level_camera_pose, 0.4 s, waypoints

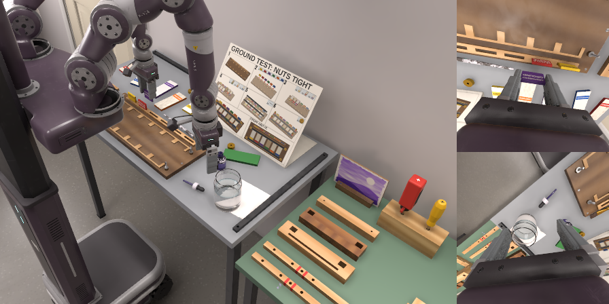R -48 825 876, 0 100 0, -35 0 94, 94. L -289 909 1323, -1 100 1, -71 -1 70, 47. Base. Camera 1828, 1 68 74, 100 -2 0
R488706469500600500465500594094 L428727581499600501429499570047 B500500500

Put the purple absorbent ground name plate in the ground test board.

R488706469500600500464500593094 L433733568499600499428500570037 B500500499
